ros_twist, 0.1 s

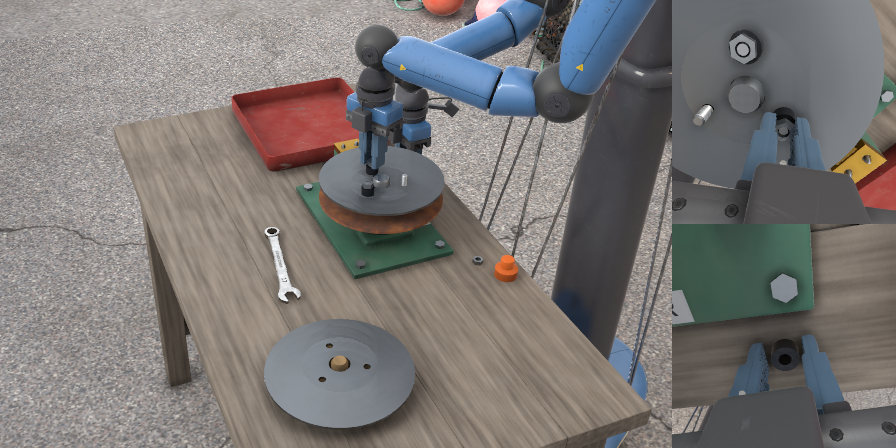R 250 -204 15, 0 1 -100, 6 -100 -1, 33. L 389 -78 143, 0 -1 -100, 45 -89 1, 16. Base. Camera 971 1186 994, -30 -75 -58, -93 37 1

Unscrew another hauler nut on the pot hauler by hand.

right_twist: {linear: {x: 0.000, y: 0.000, z: 0.000}, angular: {x: 0.00, y: 0.00, z: 0.00}}
right_gripper: {position: 0.033}
left_twist: {linear: {x: 0.001, y: 0.000, z: 0.000}, angular: {x: 0.03, y: 0.05, z: 2.18}}
left_gripper: {position: 0.000}
cmd_vel: {linear: {x: 0.000, y: 0.000}, angular: {z: 0.00}}
